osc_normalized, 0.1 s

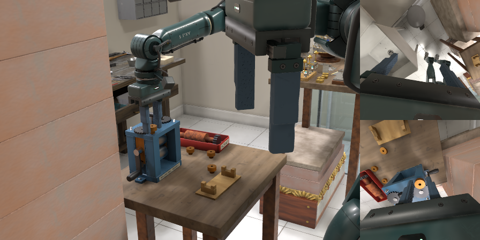R 541 -273 164, 0 0 -100, 72 70 0, 33. L 455 382 414, 0 0 -100, 0 -100 0, 110. Base. Camera 577 769 561, -10 -93 -35, -99 12 -4

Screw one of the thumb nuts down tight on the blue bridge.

[0.000, -0.002, 0.000, -0.003, 0.002, 0.331, 0.40, 0.000, 0.000, 0.000, 0.000, 0.000, 0.000, -1.00, 0.000, 0.000, 0.000]
